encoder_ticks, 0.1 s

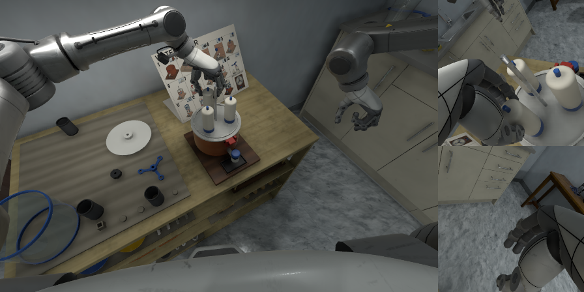R joints 91 79 -108 99 -94 96 -24, 490 -466 205, 0 0 -100, -51 -86 0, 42, tips 14 22 134, 26 79 135, 7 80 135, -11 44 71. L joints 78 36 -67 89 106 -63 -37, 644 -22 231, -1 2 -100, 15 99 1, 33, tips 15 -27 134, 26 -76 135, 7 -75 135, -11 -43 65. Torso joints 778. Base. Head -6 56. Camera 127 -9 665, 56 -6 -83, -10 -100 0
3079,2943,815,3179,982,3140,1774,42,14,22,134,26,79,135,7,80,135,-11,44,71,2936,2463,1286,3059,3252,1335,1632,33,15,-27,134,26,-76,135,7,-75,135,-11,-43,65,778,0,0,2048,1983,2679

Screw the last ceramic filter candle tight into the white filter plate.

3079,2944,815,3180,982,3141,1775,42,14,21,134,26,79,135,6,80,135,-11,44,71,2947,2396,1328,2930,3341,1174,1375,34,15,-26,134,26,-77,135,7,-76,134,-11,-43,67,778,0,0,2048,1983,2678
